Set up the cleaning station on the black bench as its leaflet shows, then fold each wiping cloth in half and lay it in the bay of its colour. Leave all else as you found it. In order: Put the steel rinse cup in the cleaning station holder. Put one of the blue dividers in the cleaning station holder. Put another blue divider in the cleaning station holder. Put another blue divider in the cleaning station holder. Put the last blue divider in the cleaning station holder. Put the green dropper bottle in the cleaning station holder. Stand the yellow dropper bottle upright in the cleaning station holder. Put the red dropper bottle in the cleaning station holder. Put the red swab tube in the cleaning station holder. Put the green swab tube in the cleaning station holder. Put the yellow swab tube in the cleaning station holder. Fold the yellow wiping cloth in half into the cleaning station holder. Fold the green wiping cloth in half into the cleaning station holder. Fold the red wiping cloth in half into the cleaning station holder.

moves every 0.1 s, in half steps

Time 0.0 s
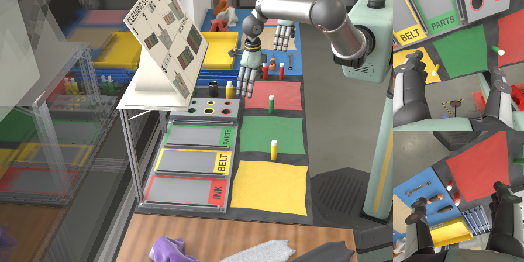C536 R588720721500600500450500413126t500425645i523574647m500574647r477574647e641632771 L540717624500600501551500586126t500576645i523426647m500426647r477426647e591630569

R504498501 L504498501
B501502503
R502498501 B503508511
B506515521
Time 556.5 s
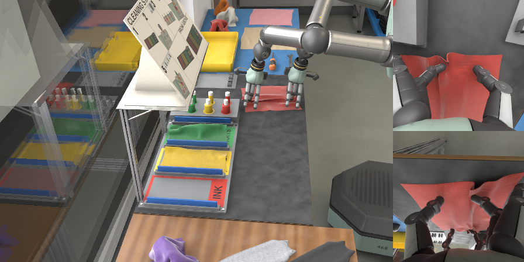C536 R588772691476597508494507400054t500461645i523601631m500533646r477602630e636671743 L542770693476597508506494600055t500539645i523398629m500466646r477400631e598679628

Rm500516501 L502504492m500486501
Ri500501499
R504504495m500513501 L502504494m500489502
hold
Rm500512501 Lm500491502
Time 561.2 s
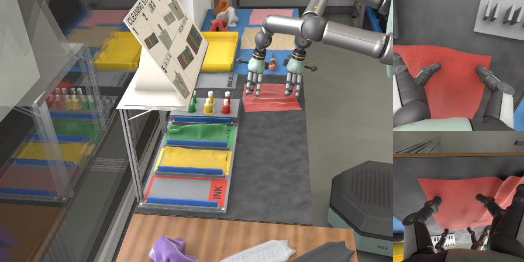C536 R590771705476597492495490401068t500456645i523603629m500542646r477601631e642673769 L547769710476597492505510599069t500544645i523398629m500457647r477398629e604680658

R505502516 L505502516
R505502516 L505502516
R505504516 L505502516t500505501
R505502518t500495501 L505502516
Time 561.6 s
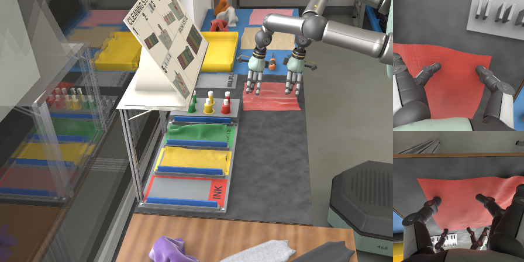C536 R591771707476597492495490401069t500456645i523603629m500542646r477601631e643673771 L547769714476597492505510599069t500544645i523398629m500457647r477398629e606681662

R505502518 L507504517
R505504516 L507504517t500504500
R504504514 L506504514
Rt500495500
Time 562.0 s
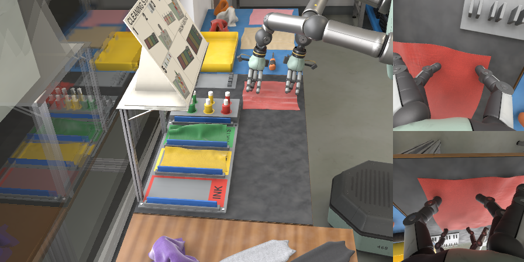C536 R591771710476597492495490401068t500457645i523603629m500542646r477601631e644672773 L548769717476597492505510599068t500543645i523398629m500457647r477398629e607682665

hold
hold
R502500501500502500500t500499500m500499500r500502498 L502500499500502500500t500501500m500503500
R502498494502502501500t500503500i500498502m500493500r500501499 L502496494502504501500t500497500m500505499r500501501
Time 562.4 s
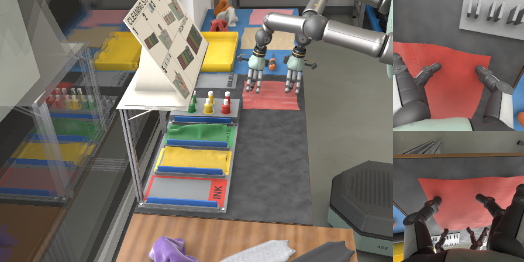C536 R591771710476597492494491401068t500456645i523603629m500542646r477601631e644672773 L548769717476597492506510599067t500543645i523398629m500458647r477398629e607682665

R502496486504504501500t500507499i500494505m500488499r500498502 L500494485502504501500t500493500i500503503m500510499r500504503
R500492479504504501500t500510499i500494505m500487498r500494505 L497492476504504501500t500490499i500507506m500513498r500506505
R499494475504504499500t500499500i500502498m500504500r500503497 L497494474504504499500t500501500i500499499m500498500r500498499
R499498475504504499500t500497500m500508501r500504496 L496498474504504499500m500493501
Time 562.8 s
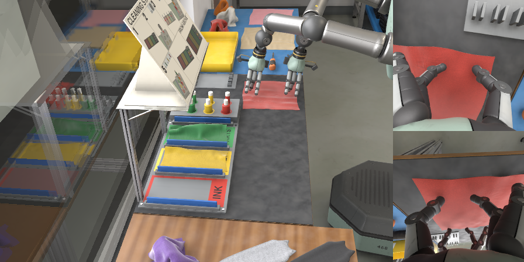C536 R591770707475597496491494401051t500463644i523598633m500532645r477598634e642672768 L547768713475597495509507599051t500537645i523401633m500468646r477401632e604680657

R499500475504502499500 L496500474504504499500
R499500477504502499500t500498500 L496500474504502499500
R499500477506504500500 L495500475506502500500
R499502477506504500500 L497500476506504500500
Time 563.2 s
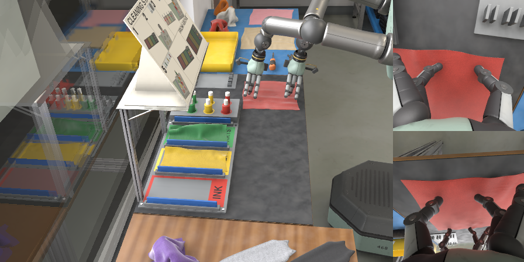C536 R590770702476597500489498401063t500459645i523602629m500539646r477602629e639672760 L545769708476597500511503599063t500541645i523397629m500460647r477398630e601679648

R498504479 L497502476
R499506483504502501500 L497506482504502501500
R499506489 L499506489
R500504494 L500504492
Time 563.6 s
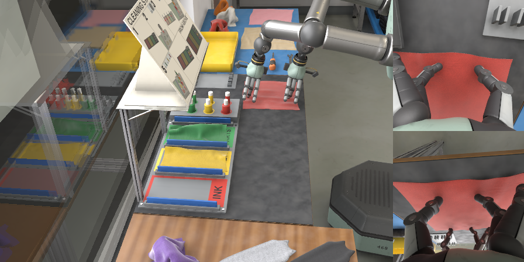C536 R589772698476597504487501401063t500459645i523602629m500540646r477602629e637673754 L544770704475597503513501599063t500541645i523397629m500460647r477398630e600679642

L501502496
R502500501
R502500501501500498500
hold
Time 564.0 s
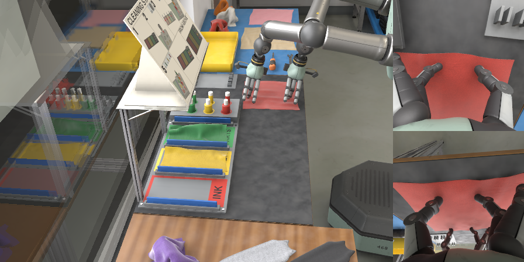C536 R589772697476597504487501401063t500459645i523602629m500540646r477602629e637673754 L544770703475597503513500599064t500542645i523397629m500460647r477398630e600679642

Rm500501500
hold
R502504501 L502504501
R502506501 L502506501
hold
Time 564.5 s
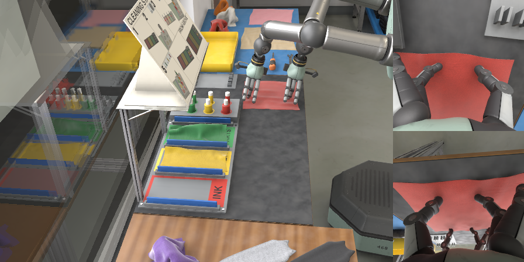C536 R589772697476597504487501401063t500459645i523602629m500539646r477602629e637673754 L544770703475597503513500599064t500542645i523397629m500460647r477398630e600679642

R502508501m500502501 L502508501
hold
L502510499
Rt500499500
Rt500499501
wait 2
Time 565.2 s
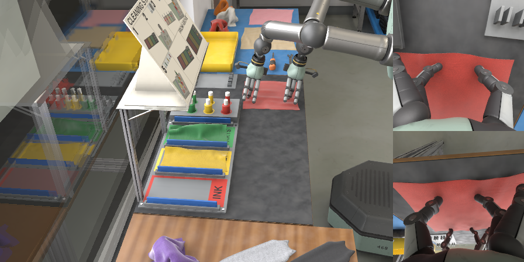C536 R589772697476597504487501401063t500459645i523602629m500539646r477602629e637673754 L544770703475597503513500599064t500542645i523397629m500460647r477398630e600679642

R502510499t500503500m500497500 L502510499t500496500m500504500
R501510496t500507500m500493500 L501510496501500498500t500493500m500507500
R502510494t500510500m500490500 L502510494t500489500m500510500
R502510494500500500500t500502500m500498501 L502510492t500498500m500503500
